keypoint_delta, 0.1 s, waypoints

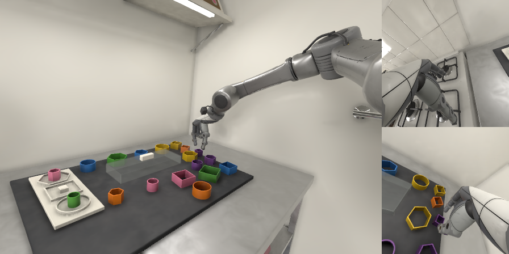R 57 257 790, 0 100 0, -53 0 85, 21, tips 14 25 134, 17 76 136, 7 47 80, -11 44 71. L -363 66 124, 0 100 0, 95 0 -30, 104, tips 9 10 133, 25 -112 135, 7 -113 135, -11 -113 131. Base. Camera 320, 2 23 97, 100 -9 0

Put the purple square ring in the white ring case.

R500510500502500496498500504t500500500i500500500m500500500r500500500 L500500499501501501501501501 B501500501
